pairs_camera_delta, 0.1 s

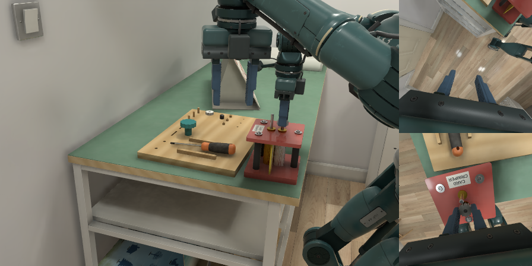R 223 -36 1027, -1 92 38, 31 -36 88, 27. L 59 -62 676, -2 92 40, 100 0 5, 46. Base. Camera 1310, 1 -92 -39

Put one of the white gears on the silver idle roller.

R: position x=+0 y=+6 z=+2 grip=-8 | L: position x=+0 y=+0 z=+0 | base forward=+0 left=+0 turn_left=+0.0
